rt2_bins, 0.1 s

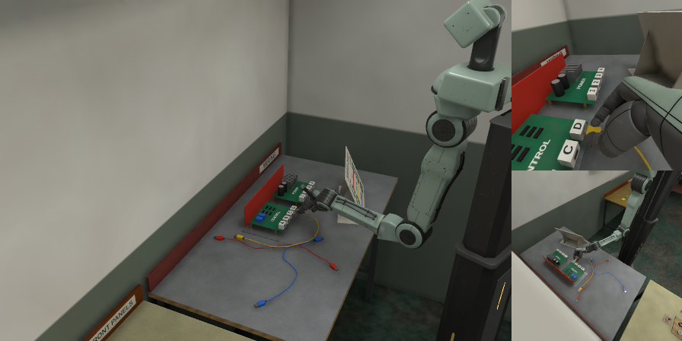R 663 -6 57, 60 21 -77, 33 -95 0, 3, tips 19 41 148, 21 70 151, 8 54 76, -13 51 68. Base. Camera -558 1321 1221, 66 -58 -48, -66 -75 -1

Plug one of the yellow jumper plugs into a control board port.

0 129 129 128 128 128 128 254 129 133 125 129 124 125 128 128 128 128 128 128 128 128 128
